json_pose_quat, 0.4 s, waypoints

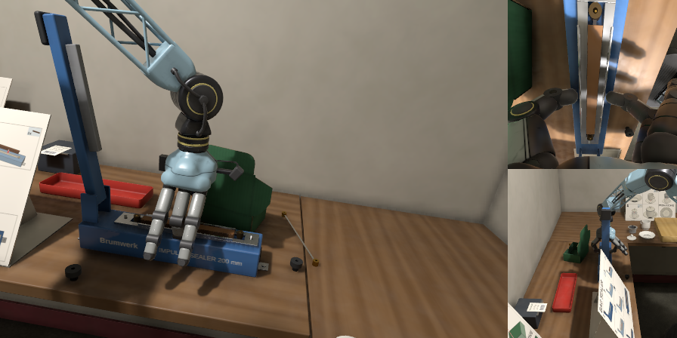R 700 -1 71, 0 0 -100, -95 -32 0, 46, tips 0 -36 158, 30 125 156, 0 33 160, -30 125 156. Camera 201 -344 437, 87 36 -34, 43 -90 12
{"arm": {"position": [0.700, -0.001, 0.071], "rotation": [0.000, -0.813, 0.582, 0.000], "gripper": 0.046, "thumb": [0.000, -0.036, 0.158], "index": [0.030, 0.125, 0.156], "middle": [0.000, 0.033, 0.160], "ring": [-0.030, 0.125, 0.156]}}

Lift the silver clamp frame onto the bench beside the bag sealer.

{"arm": {"gripper": 0.035, "thumb": [0.000, -0.028, 0.158], "index": [0.030, 0.124, 0.156], "middle": [0.000, 0.030, 0.160], "ring": [-0.030, 0.124, 0.156]}}
